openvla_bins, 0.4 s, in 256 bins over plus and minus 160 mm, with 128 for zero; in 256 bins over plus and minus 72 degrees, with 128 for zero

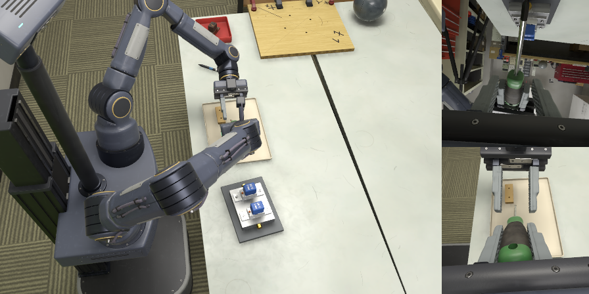R 48 -69 1282, -9 -19 98, 98 -17 6, 32. L 41 -104 1329, 9 94 -34, 99 -7 8, 46. Base. Camera 1220, 0 -58 -82

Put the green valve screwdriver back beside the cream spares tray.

128 128 128 128 128 128 2 129 143 123 128 128 128 106 128 128 128
